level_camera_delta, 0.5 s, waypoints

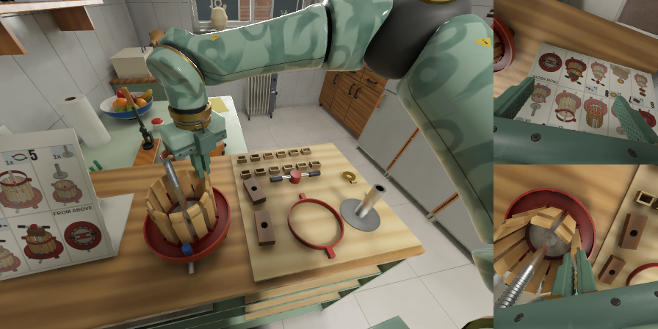R -98 286 285, -2 100 -2, 74 3 67, 6. L -421 176 103, -5 99 16, -96 0 -27, 110. Base. Head -16 43. Camera 1318, 0 69 73, 100 0 0

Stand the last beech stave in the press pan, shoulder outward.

R500511500500500500494 L500500500 B500500500
